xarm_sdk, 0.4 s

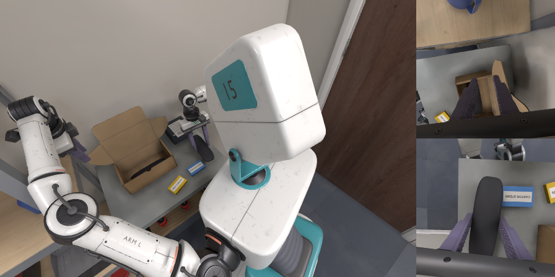R 407 -165 59, -16 8 -98, 42 91 0, 57. L 628 212 266, 26 -9 -96, 91 -31 28, 34. Base. Camera -46 258 762, 47 -50 -73, -80 -58 -12
right.set_servo_cartesian([407.5, -165.0, 59.1, 179.9, -10.0, 154.9])
right.set_gripper_position(378)
left.set_servo_cartesian([628.2, 211.9, 266.1, 164.0, 0.0, 70.9])
left.set_gripper_position(224)
base.move(0.0, 0.0, 0.0)

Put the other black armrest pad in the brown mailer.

right.set_servo_cartesian([404.4, -90.3, 120.0, 179.2, -10.6, 129.5])
right.set_gripper_position(326)
left.set_servo_cartesian([628.4, 212.9, 265.9, 164.0, 0.0, 70.9])
base.move(-0.1, 0.0, 0.0)
